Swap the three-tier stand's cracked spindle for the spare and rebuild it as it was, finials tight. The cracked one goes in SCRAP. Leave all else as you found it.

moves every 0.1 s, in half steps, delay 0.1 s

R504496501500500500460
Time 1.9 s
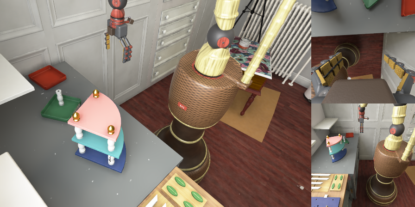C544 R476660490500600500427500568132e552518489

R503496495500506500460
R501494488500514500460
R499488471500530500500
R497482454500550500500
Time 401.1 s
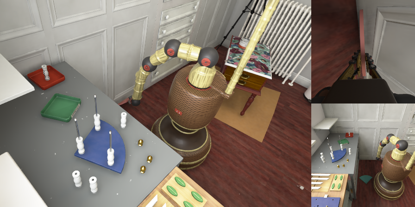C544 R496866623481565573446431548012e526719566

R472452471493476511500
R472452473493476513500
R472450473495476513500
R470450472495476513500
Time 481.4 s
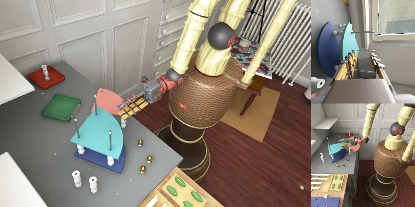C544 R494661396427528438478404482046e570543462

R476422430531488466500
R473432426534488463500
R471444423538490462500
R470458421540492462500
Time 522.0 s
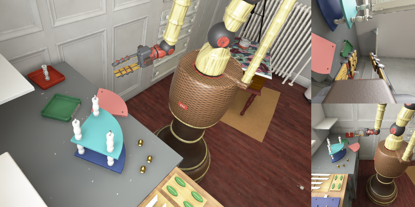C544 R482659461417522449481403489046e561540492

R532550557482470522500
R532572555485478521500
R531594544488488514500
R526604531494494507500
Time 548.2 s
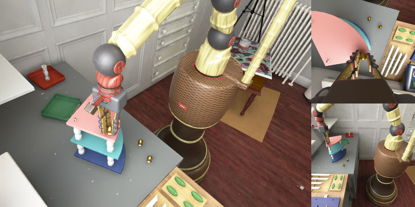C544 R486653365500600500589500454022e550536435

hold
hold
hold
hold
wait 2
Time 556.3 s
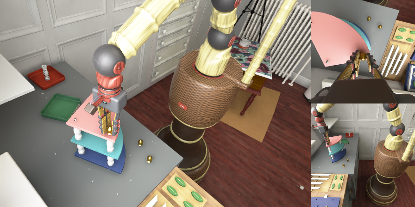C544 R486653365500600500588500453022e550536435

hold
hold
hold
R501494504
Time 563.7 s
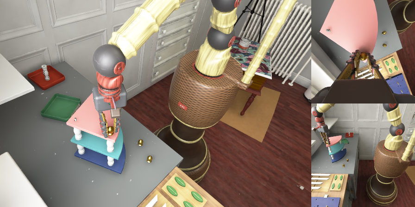C544 R486653365500600501593500536024e550536435

R500496502500594500500
R500496502500570500500
R499496504500544502500
R499496504500522502500
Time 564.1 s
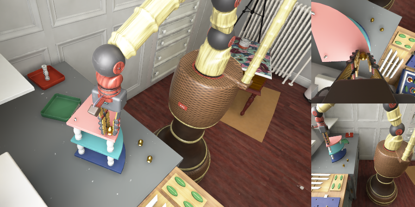C544 R486653365500600500593500462024e550536435

hold
hold
hold
R499496504500498500510
hold
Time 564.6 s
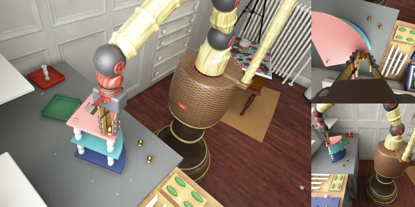C544 R486653365500600500588501453024e550536435

hold
hold
hold
hold
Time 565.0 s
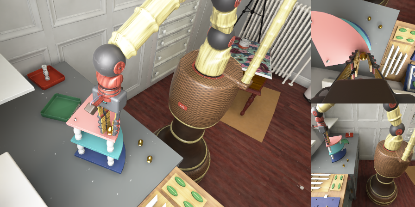C544 R485653365500600500589501454029e550536435

R501498502
hold
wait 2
R501496504500494500500
R501496504500480500500
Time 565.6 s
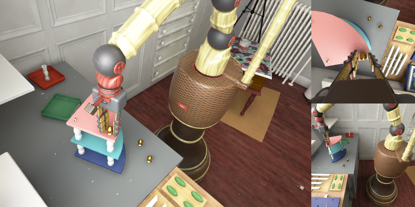C544 R485653365499600500589501454034e550536435

R500496502500454500500
R500498502500426500500
R500498502500404500500
R501496504500392500500
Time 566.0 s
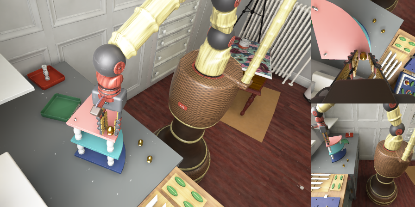C544 R485653365499600501598501481034e550536435

R501494504500388500500
R501496504500388500500
R500498502500388500500
R500498502500388500500
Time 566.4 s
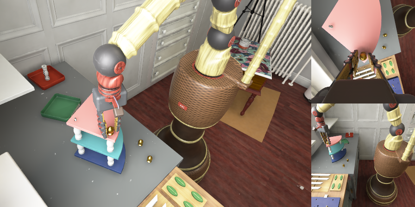C544 R486653365499600500584500554034e550536435

R500496502500388500500
R501496504500388500500
R501496504500388500500
R501496504500388500500
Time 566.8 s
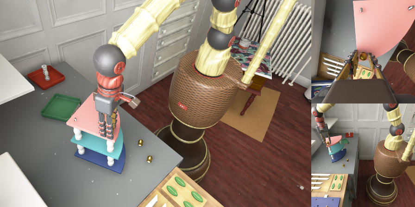C544 R485653365499600500523500597034e550536435

R499496504500388500500
R500498502500388500500
R500498502500388500500
R501496502500388500500
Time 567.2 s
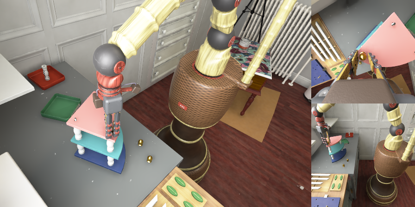C544 R485653365500600500448500585034e550536435

R501496504500388500500
R501496504500388500500
R499498504500388500500
R500496502500388502500
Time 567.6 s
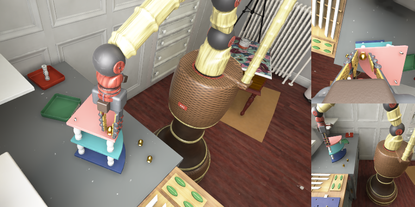C544 R486653365500600500403500525034e550536435

R500496502500388502500
R501496502500386500500
R501496504500392500500
R500498502500404500500
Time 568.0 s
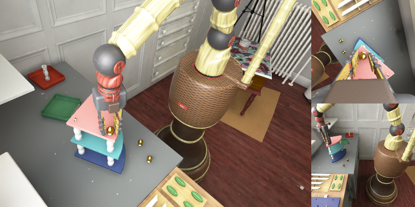C544 R486653365500600500414500449034e550536435

R500496502500426500500
R501498502500448500500
R501496504500470502500
R501496504
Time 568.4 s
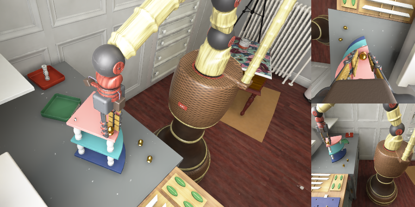C544 R485653365500600500452500412034e550536435

hold
hold
hold
R500498502500500498489
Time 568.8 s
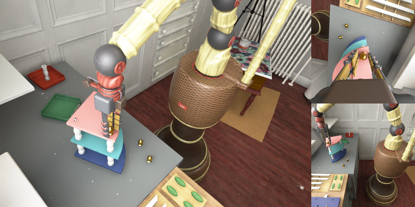C544 R486653365499600500457500410034e550536435

R501496502
hold
hold
hold
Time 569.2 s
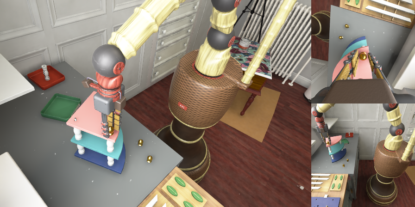C544 R486653365500600501457501410033e550536435

R501498504498502500500
R499498504500516500500
R501498504500534500500
R501498504500564500500
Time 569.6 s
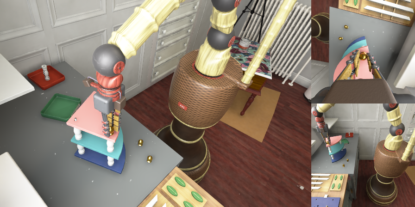C544 R486653365500600500451500413023e550536435

R501498504500592500500
R499498504500608500500
R500498502500614500500
R500498502500616500500
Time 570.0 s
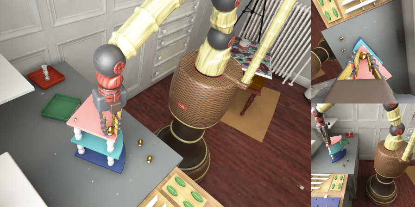C544 R486653365500600500409500458023e550536435

R501498504500618500500
R501498504500618500500
R501498504500616500500
R501498502498616500500
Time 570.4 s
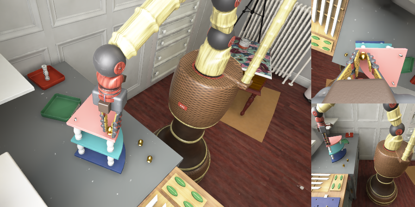C544 R486653365500600501407499537023e550536435

R500498502498616500500
R501498502500618500500
R501498502500618498500
R501498502500618500500
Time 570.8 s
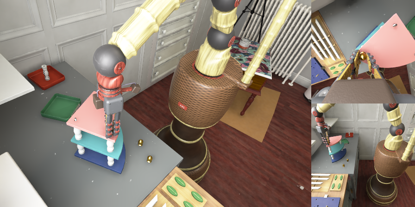C544 R486653365500600501462499593023e550536435

R500496502498616500500
R501496504500616500500
R499496504498616500500
R500496502500618500500
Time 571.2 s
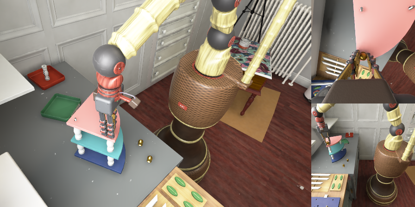C544 R486653365500600501540499591023e550536435

R501496504500616500500
R501496504500606500500
R501496504500592500500
R499498504500568500500
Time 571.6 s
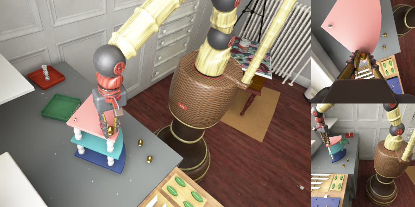C544 R486653365500600500592500538024e550536435

R500498502500544500500
R500498502500522500500
hold
hold
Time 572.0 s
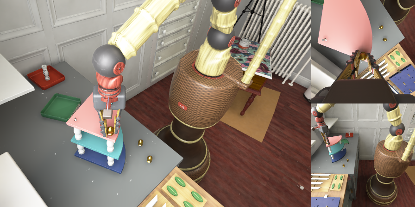C544 R486653365500600501599500511024e550536435

R501496504498500501490
R501496504498500501490
R501496504500500500490
hold
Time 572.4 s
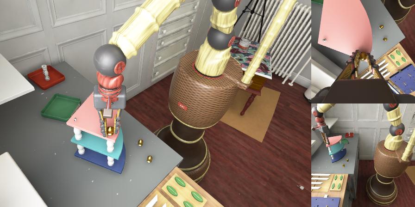C544 R486653365499600500599501511023e550536435

hold
hold
hold
hold
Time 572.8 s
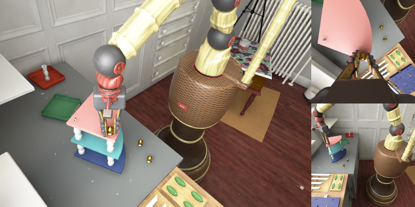C544 R486653365500600500599500511022e550536435

R499498504
R499502504
R499508506500504500500
R499508506500514500500
R499508506500528500500
R499508506500540500500
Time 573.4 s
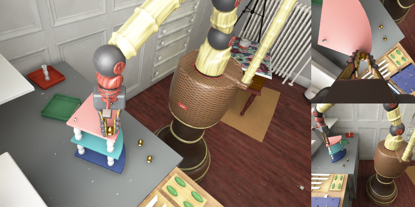C544 R486653365500600500600500508022e550536435

R499508506500544500500
R499508506500536500500
R499508506500526500500
hold
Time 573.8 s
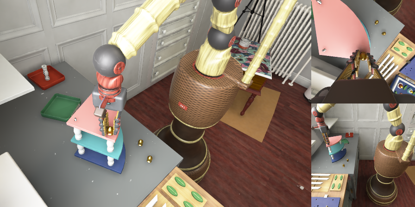C544 R486653365500600500599500483022e550536435

R499508506500508500500
hold
hold
R499506506502502500512
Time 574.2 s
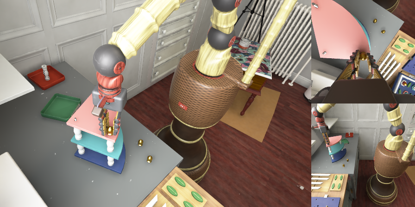C544 R486653365500600500597500478022e550536435

R499502506
R501498504
R501496504500502500500
hold
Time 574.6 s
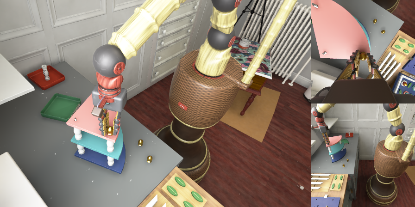C544 R486653365500600500597500477023e550536435

hold
hold
hold
hold
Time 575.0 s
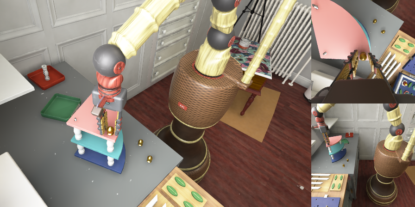C544 R486653365500600500597500477034e550536435

hold
R500486502500500500508
R499474504
R501452504
R503438505500498500500
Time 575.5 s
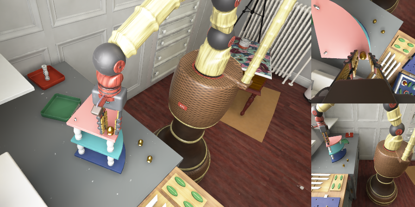C544 R486651365500600500597500477034e550535436

R504434507500490500500
R509444513500478500500
R517466523500456500500
R527486531500434500500
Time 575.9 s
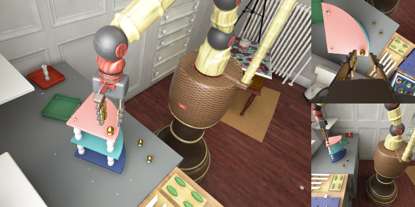C544 R487640366499600500599501483042e553531439

R535498541500414498500
R541500545500400500500
R544504550500392500500
R546508550500390500500
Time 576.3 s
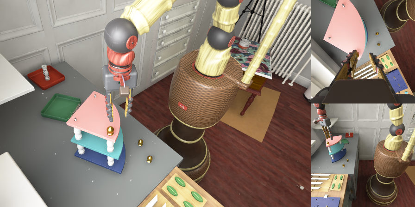C544 R493639372500600500593500537042e559526444

R544522550500390498500
R540538547500392498500
R539560544500398500500
R535576541500408500500
